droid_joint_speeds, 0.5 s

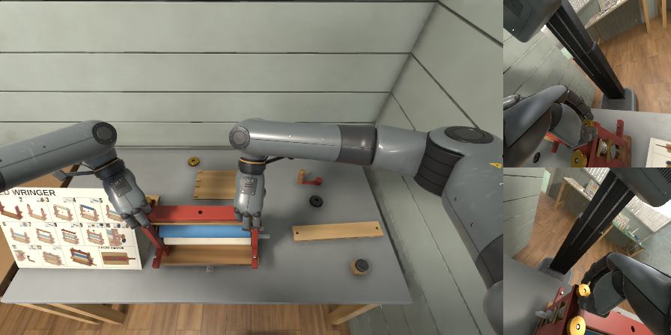R joints 69 34 -78 93 112 -86 -100, 424 -6 287, 0 -1 -100, -98 19 -1, 17, tips 16 29 123, 25 65 124, 6 62 123, -13 40 66. L joints 41 77 -57 105 116 -84 -109, 421 296 286, 1 -1 -100, 75 66 0, 14, tips 19 -31 123, 25 -59 124, 6 -64 124, -13 -40 61. Torso joints 861. Base. Head 0 50. Camera 128 2 851, 64 0 -77, 0 -100 0

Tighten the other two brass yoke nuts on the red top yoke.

[-0.20, 0.63, -0.08, 0.73, -0.48, 1.25, 1.79, 1.00, 0.002, 0.018, -0.007, -0.001, -0.011, -0.004, 0.000, -0.008, -0.004, 0.000, 0.000, -0.008, 0.22, -0.27, -0.24, 0.07, -0.51, -0.62, -0.96, 1.00, -0.005, 0.017, 0.008, 0.002, -0.009, 0.002, 0.000, -0.009, 0.004, 0.000, -0.003, -0.005, 0.001, 0.000, 0.000, -0.002, 0.00, 0.00]
